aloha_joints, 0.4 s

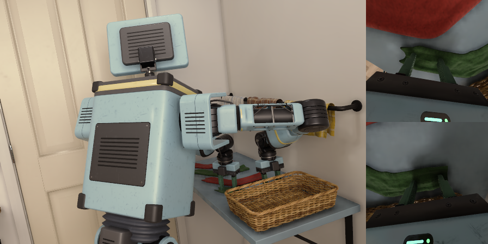R joints 106 66 -112 116 -105 73 4, 382 -351 815, -7 -8 -99, 77 -64 0, 52. L joints 83 -15 -91 82 -120 92 -90, 318 -172 814, 1 0 -100, -12 -99 0, 52. Torso joints 444. Base. Camera -815 -684 1352, 84 52 -17, 50 -85 -13
[1.443, -0.262, -1.591, 1.427, -2.092, 1.612, -1.574, 0.48, 1.853, 1.144, -1.959, 2.030, -1.829, 1.274, 0.070, 0.47, 0.444, 0.000, 0.000, 0.000]

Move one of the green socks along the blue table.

[1.441, -0.265, -1.595, 1.418, -2.095, 1.605, -1.577, 0.38, 1.848, 1.145, -1.960, 2.030, -1.836, 1.267, 0.071, 0.41, 0.443, 0.000, 0.000, -0.001]
